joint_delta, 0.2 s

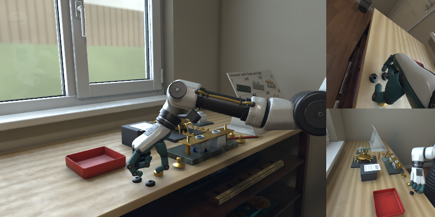R joints 40 -7 65 17 -73 -39, 628 -99 22, 1 0 -100, 75 66 1, 21, tips 17 22 106, 17 72 108, 6 43 74, -10 40 65, -22 40 58. Torso joints 318. Base. Camera 384 495 317, 32 -93 -18, -95 -32 -2

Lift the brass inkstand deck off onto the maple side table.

R503499518497480507501t500500500i500500500m500501499r500500500l500500501 B500500500
